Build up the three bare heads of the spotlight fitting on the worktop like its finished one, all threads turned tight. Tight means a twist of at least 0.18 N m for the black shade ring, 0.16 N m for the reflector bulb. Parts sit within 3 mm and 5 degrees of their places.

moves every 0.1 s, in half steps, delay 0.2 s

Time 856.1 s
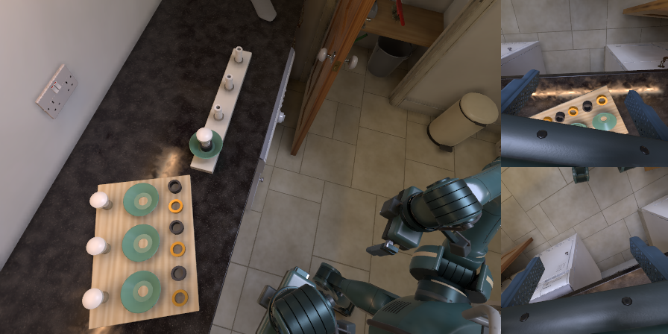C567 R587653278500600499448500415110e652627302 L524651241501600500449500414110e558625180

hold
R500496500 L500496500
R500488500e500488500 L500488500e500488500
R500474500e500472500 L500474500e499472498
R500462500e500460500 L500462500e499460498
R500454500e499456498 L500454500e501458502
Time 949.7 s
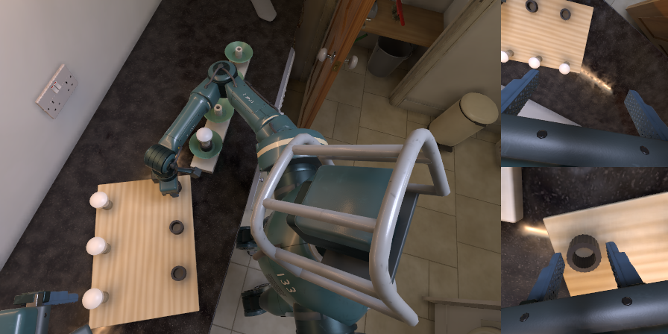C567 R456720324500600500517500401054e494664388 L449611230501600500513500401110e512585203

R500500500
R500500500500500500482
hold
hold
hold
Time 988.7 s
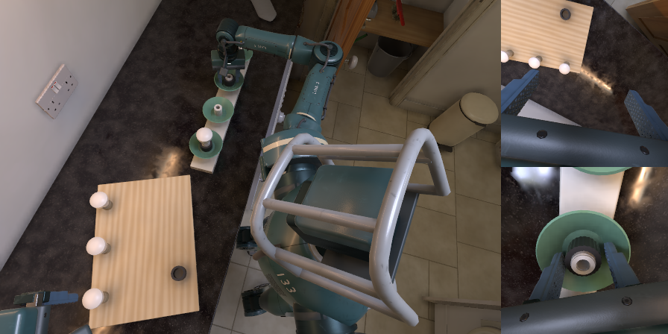C567 R496709423500600500400500490050e566649397 L449611230501600500513500401110e512585203

R500502500500486500500
hold
R497500499500508500500
R497502499500546500500
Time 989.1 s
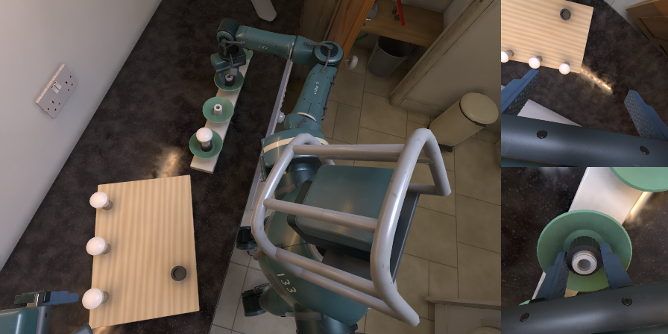C567 R496709423500600500409500457040e566650397 L449611230501600500513500401110e512585203

R497502499501586502500e498500501
R497502499502606504500
R497502499502612504500e500502500
R497502499502612504500
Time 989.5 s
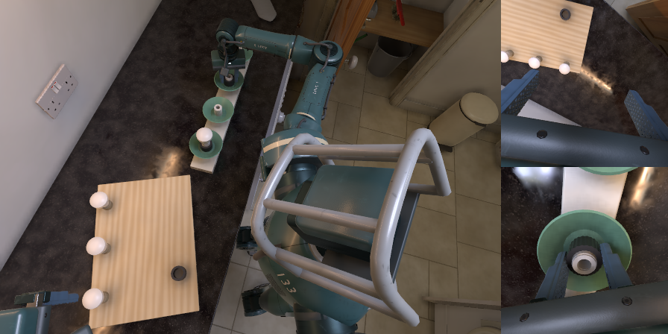C567 R496709423501600499400501497040e566649397 L449611230501600500513500401110e512585203

R497502499502612504500e500500500
R497502499503612505500
R497500499503612505500e502502499
R497500499503614505500
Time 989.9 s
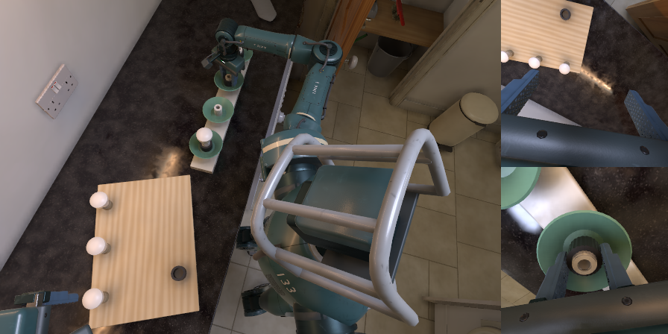C567 R497709423501600499429502571040e566649397 L449611230501600500513500401110e512585204

R497500499503614505500e500502500
R497500499505612504500
R497500499504612503500e500500500
R497500499504614503500 Le503492496
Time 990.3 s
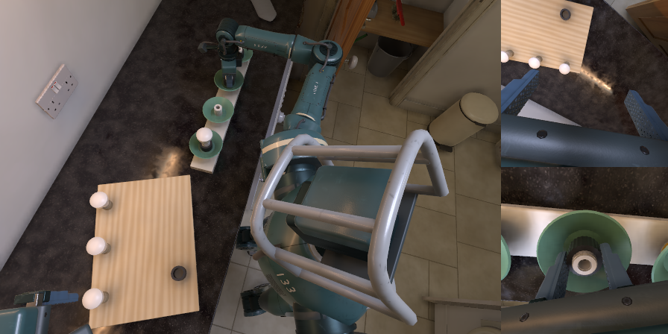C567 R497709423501600499493502600040e566649397 L449611230501600500513500401110e512586204

R497500499504612503500e500500500
R497500499504612503500
R497500499504612503500e498502501
R497500499504612503500
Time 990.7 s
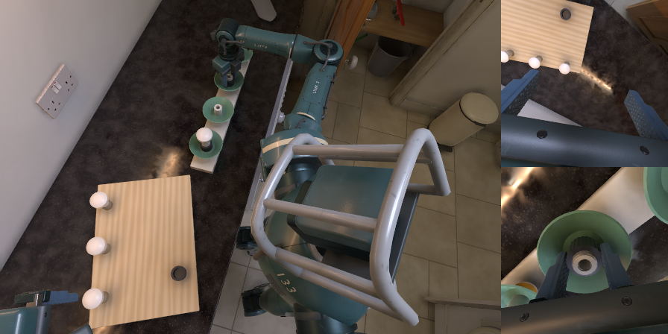C567 R496709423500600499575501566040e566648397 L449611230501600500513500401110e512585204

R497500499504612503500e498502501
R497500499502612504500
R497500499502610504500e498504501
R497500499502614504500
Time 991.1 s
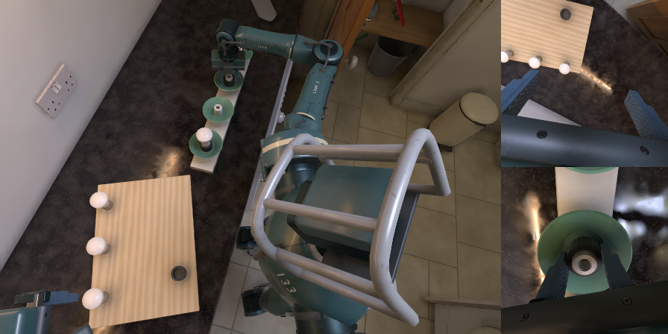C567 R496709423501600500600499492040e566648397 L449611230501600500513500401110e512585204

R497500499502608504500
R497500499502594504500e500498500
R497500499502574504500
R497500499502542504500
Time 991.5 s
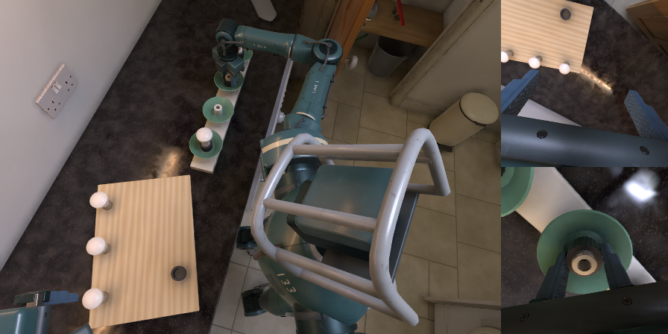C567 R496709423502600499565498424040e566648397 L449611230501600500513500401110e512585204

R497500499502516504500
hold
hold
R497500499501500502510
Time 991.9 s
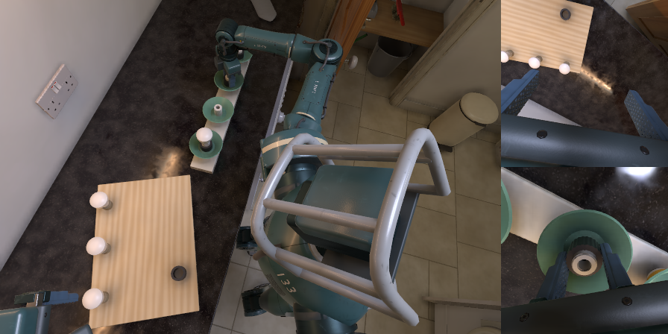C567 R496709423501600499542498409040e566648397 L449611230501600500513500401110e512585203

hold
hold
hold
R501500502501492502500
